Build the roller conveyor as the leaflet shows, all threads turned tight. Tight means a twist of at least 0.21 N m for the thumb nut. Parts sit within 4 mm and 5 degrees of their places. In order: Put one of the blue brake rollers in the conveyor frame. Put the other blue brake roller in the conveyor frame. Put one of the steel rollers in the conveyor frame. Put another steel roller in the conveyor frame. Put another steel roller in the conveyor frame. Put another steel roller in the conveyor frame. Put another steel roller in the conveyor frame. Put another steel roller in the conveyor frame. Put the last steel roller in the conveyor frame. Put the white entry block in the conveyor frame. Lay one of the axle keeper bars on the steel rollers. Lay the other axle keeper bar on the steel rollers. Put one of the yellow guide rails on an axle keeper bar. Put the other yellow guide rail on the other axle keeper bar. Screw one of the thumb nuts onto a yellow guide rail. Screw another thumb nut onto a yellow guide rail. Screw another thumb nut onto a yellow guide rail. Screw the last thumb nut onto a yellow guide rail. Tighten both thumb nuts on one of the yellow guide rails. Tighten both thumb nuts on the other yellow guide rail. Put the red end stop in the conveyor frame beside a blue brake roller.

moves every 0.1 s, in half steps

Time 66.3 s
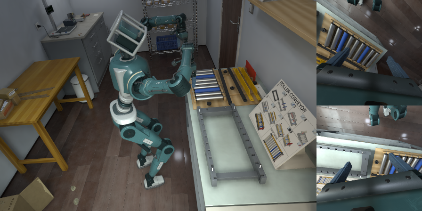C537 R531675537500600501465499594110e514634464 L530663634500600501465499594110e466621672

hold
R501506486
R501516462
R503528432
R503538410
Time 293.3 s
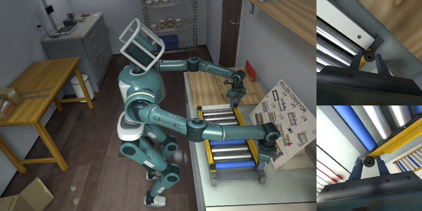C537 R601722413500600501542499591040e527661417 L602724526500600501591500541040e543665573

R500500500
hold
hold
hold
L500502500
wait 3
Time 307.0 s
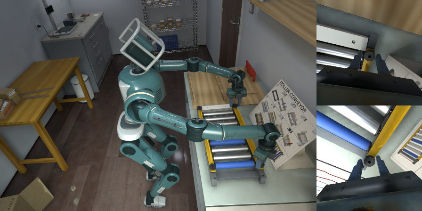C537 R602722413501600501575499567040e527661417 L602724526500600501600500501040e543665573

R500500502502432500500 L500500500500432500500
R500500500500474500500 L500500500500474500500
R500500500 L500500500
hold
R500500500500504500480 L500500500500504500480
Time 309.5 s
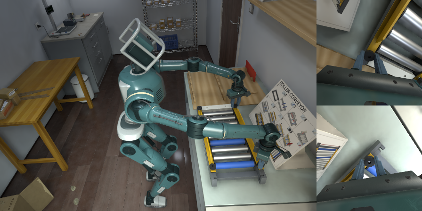C537 R602723412501600501445501417029e527658418 L602724526500600501403501474029e543665573

R495496503500568502500 L498498502500564502500
L498498502500526502500
R498498502502508500500
hold
R498498502500508500500 L498498502500504500500
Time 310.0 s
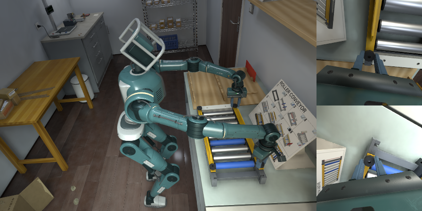C537 R602723413501600501417501444030e527658418 L602724526500600501401500513029e543665572

R498498502500532500500 L498498502500530500500
R498498502500558500500 L498498502500556502500
R500498500500564502500 L498498502500562502500
R500498498500556502500 L498498502500554500500
R498498500500536500500 L498498502500536500500
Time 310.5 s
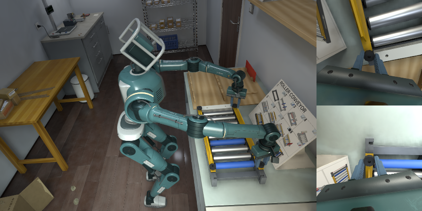C537 R602723413500600501402500481032e527657418 L602724526500600501413500549029e543665573

R498498500500520500500 L498498502500522500500
hold
hold
R498498500500530500500 L498498502500534500500
R498498500500558500500 L498498502500560500500
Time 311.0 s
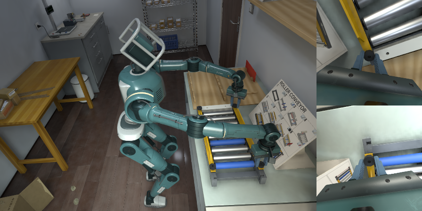C537 R602723413501600501400501491031e527657418 L602724526500600501418500558029e543665573

R498498500500562502500 L498498502500566502500
R498498500500554502500 L498498500500558502500
R498498500500540500500 L498498500502540500500
R498498500500520500500 L498498500502522500500
L498498500500510500500
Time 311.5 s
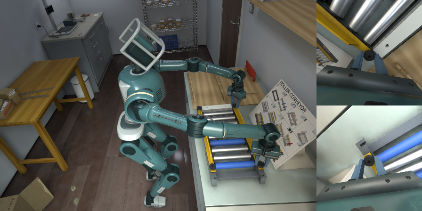C537 R602723413501600501406500534031e527657418 L602724526500600501452499588031e543665572

R498498500500504502500
hold
hold
R498498500500532500500 L498498502500530500500
R498498500500560500500 L498498502500558500500
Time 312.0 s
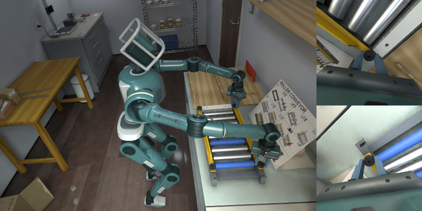C537 R602723413501600501409500542032e527657418 L602724526500600501460499592031e543665573

R498498502500566502500 L498498502500564500500
R498498502500556502500 L500498500500554500500
R500498502500536500500 L500500500500534500500
R500500502500518500500 L500500500500518500500
hold
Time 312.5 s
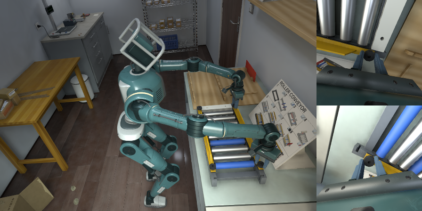C537 R602723412501600501434500575029e527656418 L602724526500600501497499600029e543665573

L500500500500506500500
hold
hold
R500500502502528500500e501490504
R500500502502556500500
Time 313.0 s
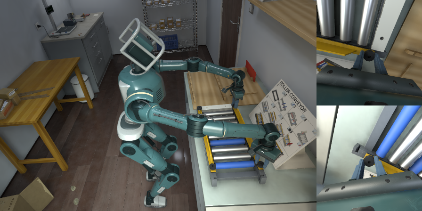C537 R602723413501600501439500579030e527656418 L602724526500600501499499600029e543665573

R498500502500566502500
R498500502500558502500
R498500502500540500500
R500500502500522500500
hold
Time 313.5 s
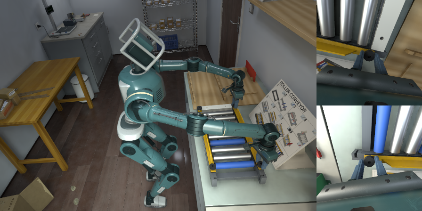C537 R602723412501600501475500597031e527655418 L602724526500600501499499600029e543665573

hold
R500500502502502500511 L500500500500502500513
hold
hold
hold
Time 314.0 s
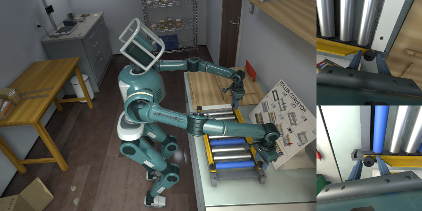C537 R601723413501600501476499597042e527655419 L602724526500600501500499600042e543665573

R500498500500498500500 L500496500500498500500
R500490500500480500500 L500486500500480500500
R500478498500458500500 L498474500500458500500
R498468498498434500500 L494464501500434502500
R496464497498416500500 L488462500500416502500
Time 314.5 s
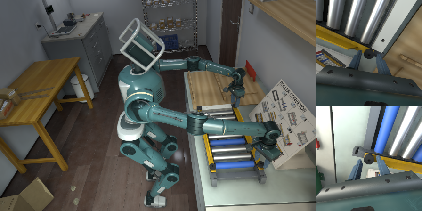C537 R602720413500600501457499590042e527653418 L602720526500600501479499598042e543663573

R488472500500404500500 L473474501500406500500
R478484500500398500500 L459488500500400500500
R467494500500396502500 L451496501500396502500
R464498499502394502500 L449498500502394502500
R462500499502394502500 L447500500502394502500
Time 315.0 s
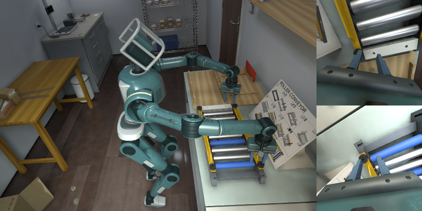C537 R595714413500600500401500512042e521651411 L591715526499600500407499537042e543661584

R461500501502396500500 L447500500500394500500
R461500501502396500500 L449502500500394500500
R461500501500394500500 L449500500500396502500
R461500501500394502500e466498473 L449500500502396502500e494490523
R461500501502394502500e470494478 L449500500502394502500
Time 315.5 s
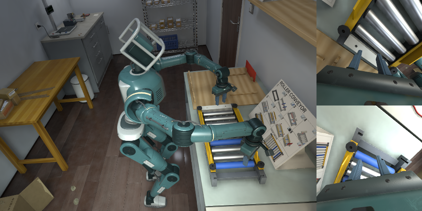C537 R586714413500600500426500432042e511651403 L579715526500600499411499454042e542660593

R462500499502394502500 L449500500502394500500
R462500499502394500500 L449500500500394500500
R463500501502396500500 L449500500500394500500
R461500501500394500500 L449500500502394502500
R463500501500394500500 L449500500502394502500
